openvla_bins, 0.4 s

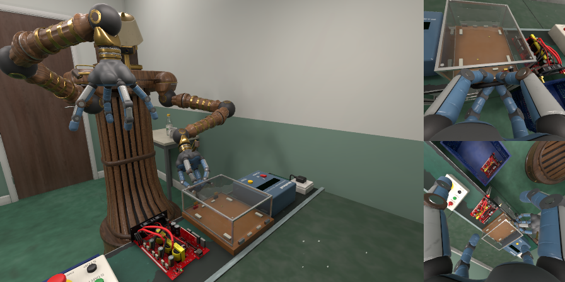R -290 -62 660, 1 97 26, 74 -19 65, 195, tips 0 -121 175, 85 0 179, 0 122 173, -70 0 179. L -56 191 897, 35 76 -55, -31 -46 -83, 13, tips 0 17 175, 15 0 174, -1 -15 174, -17 -1 175. Camera 500, -2 -97 -26

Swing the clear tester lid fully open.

128 128 128 128 128 128 255 128 128 128 128 128 128 128 128 128 128 128 128 131 113 119 127 128 128 11 128 129 130 134 128 132 128 123 131 124 129 131
